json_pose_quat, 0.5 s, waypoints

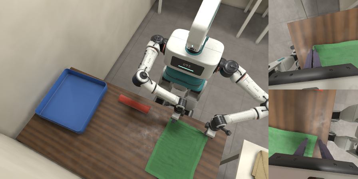R 346 60 15, 0 0 -100, -100 4 0, 50. L 363 298 26, 0 0 -100, 100 -4 0, 4. Base. Camera 917 47 1371, -42 -23 -87, -45 89 -2
{"right": {"position": [0.346, 0.060, 0.015], "rotation": [0.001, 0.692, -0.722, 0.000], "gripper": 0.050}, "left": {"position": [0.363, 0.298, 0.026], "rotation": [0.000, 0.721, 0.693, 0.001], "gripper": 0.004}, "base": [0.000, 0.000, 0.000]}

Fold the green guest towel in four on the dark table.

{"right": {"position": [0.346, 0.060, 0.014], "rotation": [0.002, 0.693, -0.721, -0.002], "gripper": 0.000}, "left": {"rotation": [-0.001, 0.725, 0.689, -0.001], "gripper": 0.006}, "base": [0.000, 0.000, -0.001]}
